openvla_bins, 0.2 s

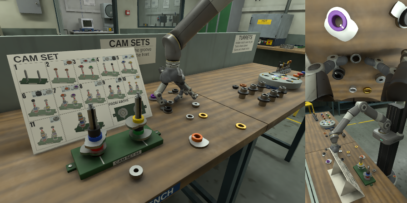R 87 2 825, -1 90 43, 88 -20 44, 44, tips 0 -35 158, 30 124 157, 0 32 160, -30 124 157. Camera 362, 3 -90 -43

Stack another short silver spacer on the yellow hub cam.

128 128 128 128 128 128 57 128 134 128 128 128 128 128 124 128 128 128 128
